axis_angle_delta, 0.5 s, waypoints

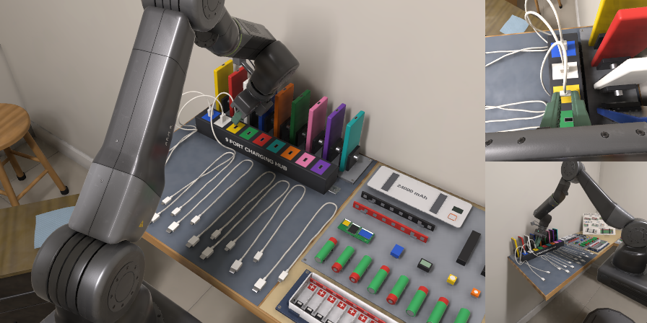R 652 190 91, 0 50 -86, 100 -1 0, 15. Base. Camera -119 -424 836, 58 46 -67, 60 -80 -2

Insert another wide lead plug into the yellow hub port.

position: 0.0 0.1 -1.0; gripper: 0.0
base: 0.0 0.0 0.0
